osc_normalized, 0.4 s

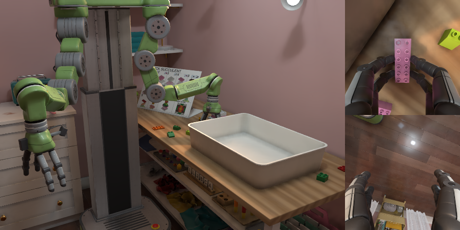R 587 -436 158, 0 0 -100, 94 35 0, 126, tips 18 -74 147, 18 74 147, -18 74 147, -18 -74 147. L 198 443 20, 8 -10 -99, -78 -63 0, 29, tips 19 22 147, 18 -23 147, -18 -22 147, -18 22 147. Base. Camera 1541 -514 627, -84 45 -30, 48 88 -1

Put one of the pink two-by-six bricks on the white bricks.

[0.000, 0.000, 0.000, 0.000, 0.000, 0.000, -1.00, 0.000, 0.000, 0.000, 0.000, 0.000, 0.000, 0.000, 0.000, 0.000, 0.000, 0.000, 0.000, 0.001, 0.004, 0.040, 0.000, 0.000, 0.000, 0.83, 0.000, -0.139, -0.072, 0.000, 0.195, -0.114, 0.000, 0.196, -0.114, 0.000, -0.191, -0.114, 0.000, 0.000, 0.000]
